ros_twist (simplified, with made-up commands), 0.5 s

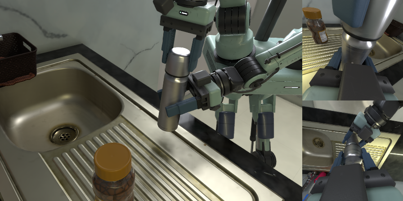R 281 -420 1006, 1 -3 -100, 54 84 -1, 53. L 286 -437 893, 18 -94 -30, -98 -19 0, 59. Camera 740 -529 1235, -80 9 -59, 7 100 7

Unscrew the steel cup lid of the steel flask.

right_twist: {linear: {x: 0.000, y: 0.000, z: 0.000}, angular: {x: 0.00, y: 0.00, z: 0.00}}
right_gripper: {position: 0.066}
left_twist: {linear: {x: 0.000, y: 0.000, z: 0.000}, angular: {x: 0.00, y: 0.00, z: 0.00}}
left_gripper: {position: 0.050}
